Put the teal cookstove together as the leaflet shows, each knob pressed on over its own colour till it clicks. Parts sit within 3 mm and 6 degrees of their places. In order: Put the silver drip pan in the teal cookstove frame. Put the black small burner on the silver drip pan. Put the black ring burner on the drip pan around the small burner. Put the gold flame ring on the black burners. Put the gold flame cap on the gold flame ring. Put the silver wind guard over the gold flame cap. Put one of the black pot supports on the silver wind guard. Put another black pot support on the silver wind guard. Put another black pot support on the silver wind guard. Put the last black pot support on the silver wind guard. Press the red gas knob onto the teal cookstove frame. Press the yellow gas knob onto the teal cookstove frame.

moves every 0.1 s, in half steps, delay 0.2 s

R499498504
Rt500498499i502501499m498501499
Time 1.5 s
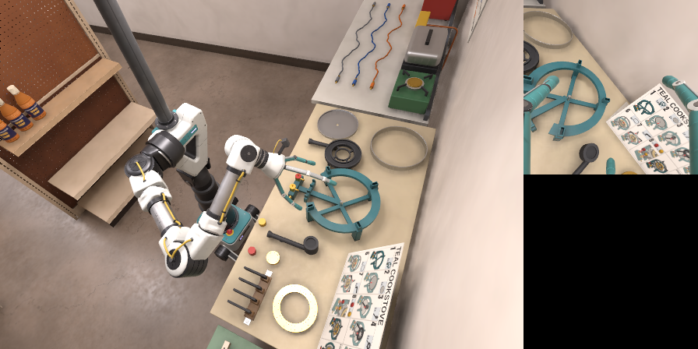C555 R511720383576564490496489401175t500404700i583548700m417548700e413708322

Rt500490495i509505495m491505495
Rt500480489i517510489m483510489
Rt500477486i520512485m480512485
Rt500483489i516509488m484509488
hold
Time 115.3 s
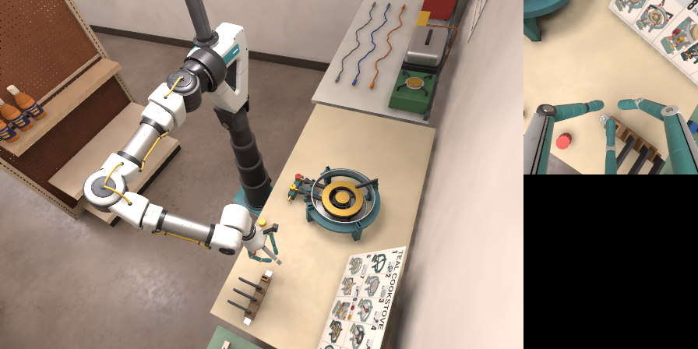C555 R466771336530595490467500405025t500481699i517510700m483510699e368657356

R403528432499516496500e455490529
R423544448500514498500e479500515
R452550468
R478544486
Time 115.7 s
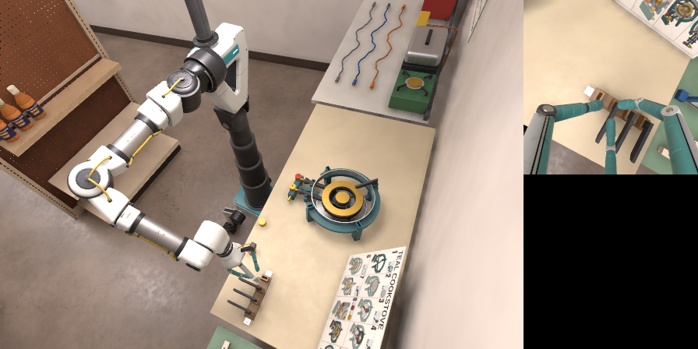C555 R450775324531594486459500409025t500481699i517510700m483510699e359655361

R494528499
hold
hold
hold
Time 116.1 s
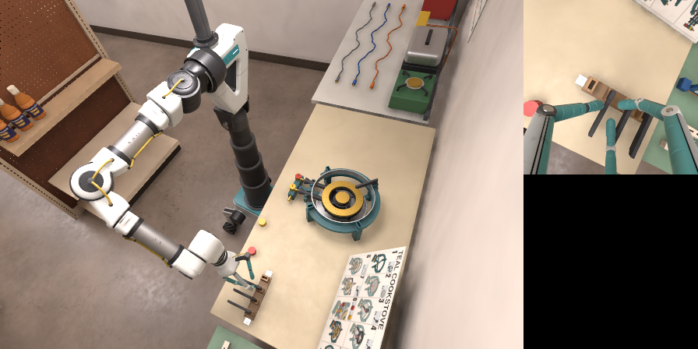C555 R447782322530594486457500410025t500481699i517510700m483510699e361656360

hold
hold
hold
R501498506
hold
hold
R501496506
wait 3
R501506504498498498500
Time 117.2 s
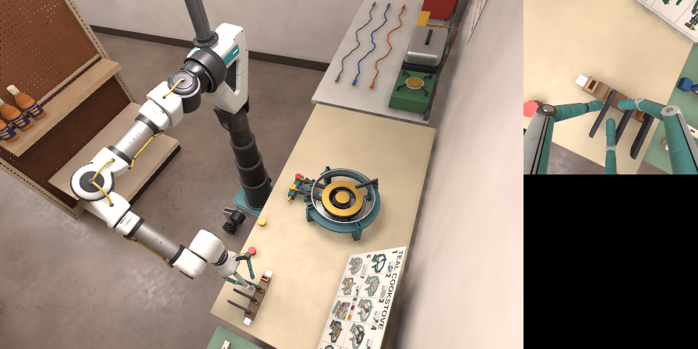C555 R447782322530594486457500410025t500481699i517510700m483510699e361656360

R501518504
R501534504498496498500
R503544503
R505544503498498500500
R505536503t500503500i497498500m502499500
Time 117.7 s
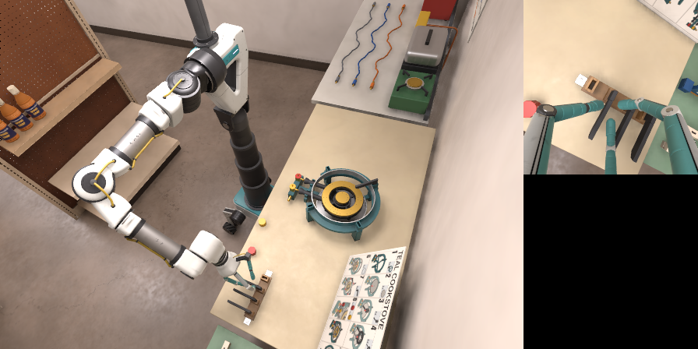C555 R447786322531594485459499409025t500481699i517510700m483510699e363658358

Rt500505500i495497500m504498500
R501508506t500505500
Rt500505500i495497500m504498500
R501498506500502500500t500505500i495497500m504498500
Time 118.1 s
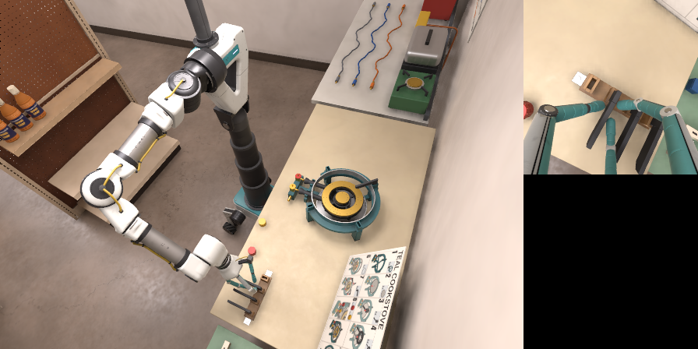C555 R447792322531594485459499409018t500485699i513508700m486508699e366660357

Rt500505500i495497500m504498500
Rt500500499i495496499m504498500
Rt500499499i494496499m500499500
Ri494495499
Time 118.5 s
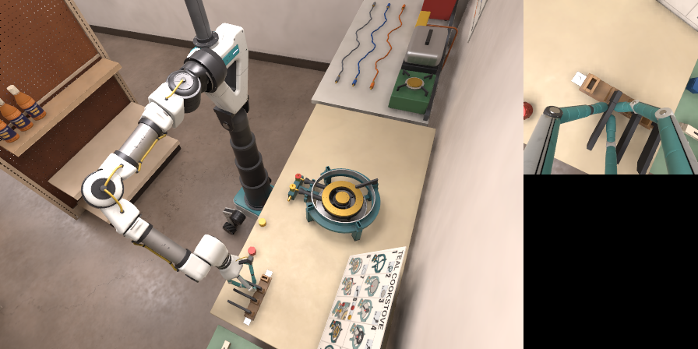C555 R448792322531594485458499409010t500488700i509506700m490507699e367660357

R501496506500502500500i495496499
R499496506t500506498i493495496m507495497
Rt500512496i487491493m515491494
Rt500516494i483488490m519489491
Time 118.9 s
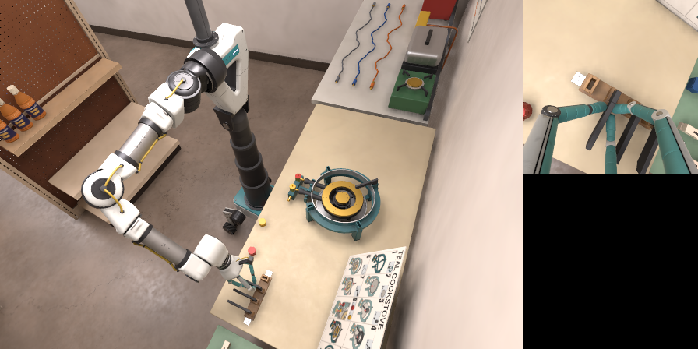C555 R448792322531594485458499409008t500486699i505505700m490506699e367660357

R499496506502502500500i484488492m516490493
R499494506
R499484506t500514495i485488492m516490493
R499468506
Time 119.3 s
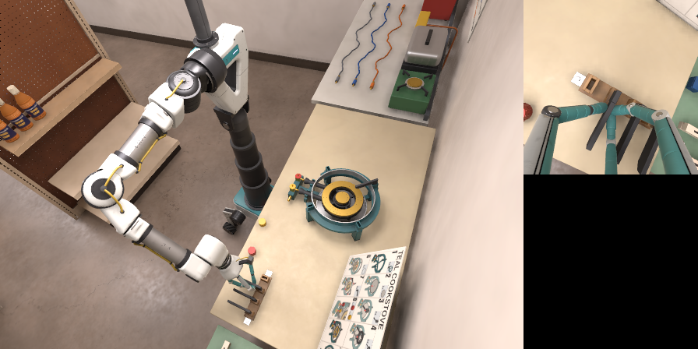C555 R448792322531594485457500410003t500488698i503504699m494504698e367660357

R499438506
R506414509
R530406522500506500500
R560418540500514502500
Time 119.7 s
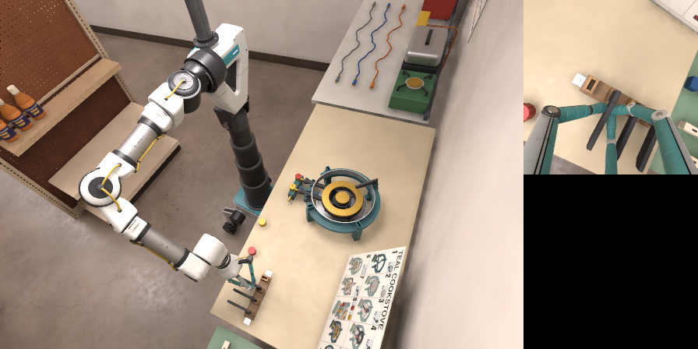C555 R447787322531594485456500410003t500488699i503504699m495504698e363657359

R592440555502520502500
R610458561502524502500
R617468566502526502500e580518455
R618470568501528504500e596514454
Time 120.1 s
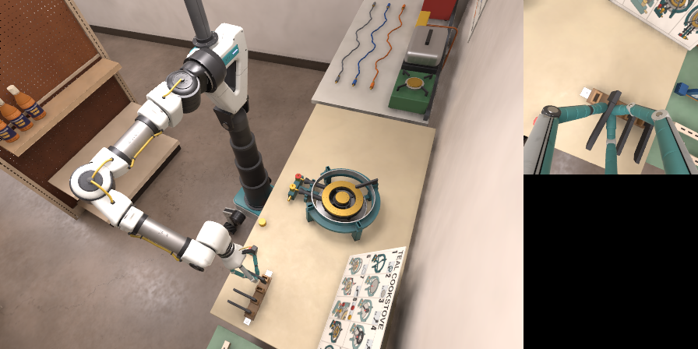C555 R457774327529594483450500413003t500488698i503504699m495504698e365657357

R618470568501528504500
R618470570500528502500
R618472570500528502500
R618470570500528500500
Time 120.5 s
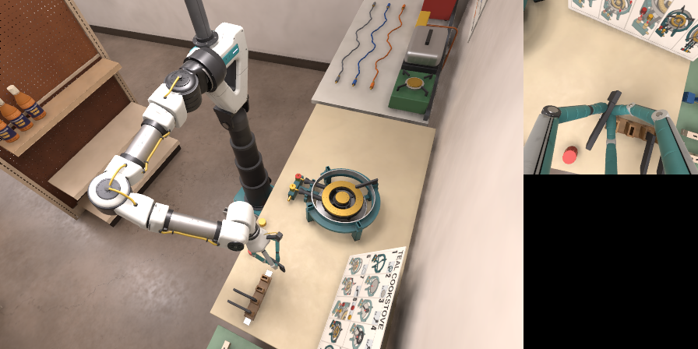C555 R477770337525595480437500422003t500488698i503504699m495504698e382660350

R618472570500528500500
R618472570500528500500e638510485
R618472570500528500500e642506493
R618470570498528500500
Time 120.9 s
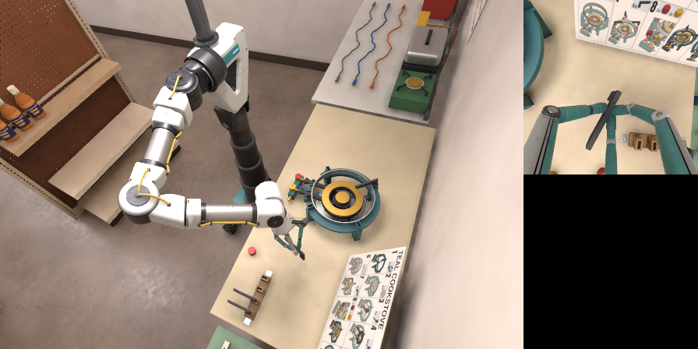C555 R496766348521595477426500433003t500488698i503504699m495504698e404662345

R618472570498528500500
R616472570498528500500
R616472568498528498500
R618470570498528498500t500515495i486488493
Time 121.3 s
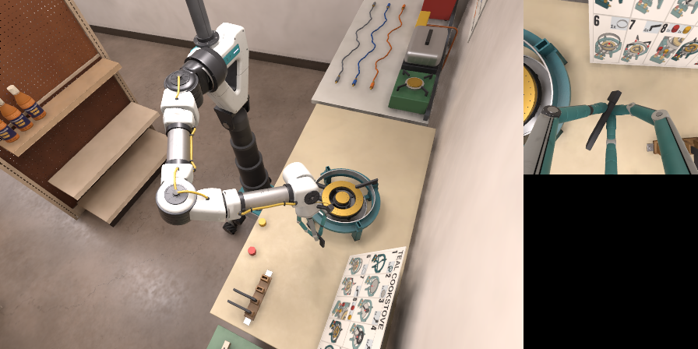C555 R516762358517595474416500446003t500488698i503504699m495504698e429664346

R618470570498526498500
R616472570498526498500
R604482563497524497500e615504556
R590494556497522497500e596508554
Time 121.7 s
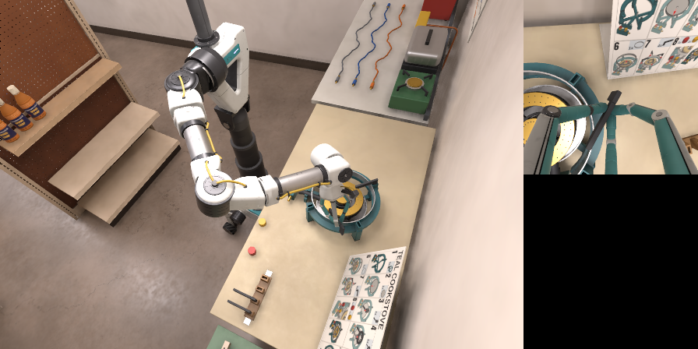C555 R535758368512595470408499460003t500488699i503504699m495504698e453665353

R559508536e564508539
R529520520
R508518506
hold
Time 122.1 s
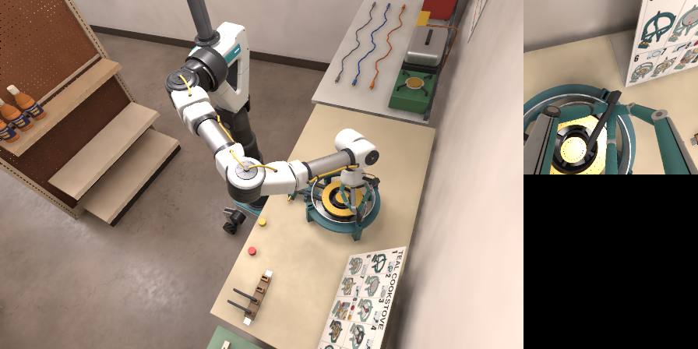C555 R549758376509594468404500471003t500488699i503504699m495504698e466666360

hold
hold
R499498504500500500500
hold
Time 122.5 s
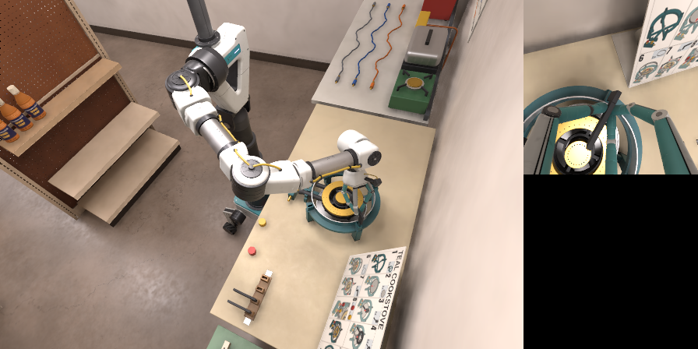C555 R550760376510594468404500471003t500488699i503504699m495504698e466667360

R498500502
R496504501500498502500
R496508501
R496510501
R497510503
R498510502
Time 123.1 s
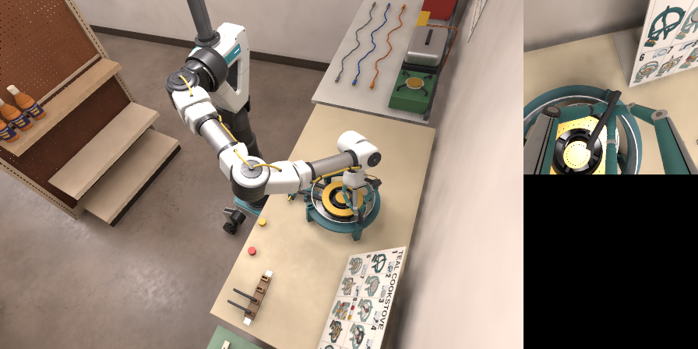C555 R549761376509594468405499470003t500488699i503504699m495504698e466668361

R498510502
R498512502
R499510504
hold
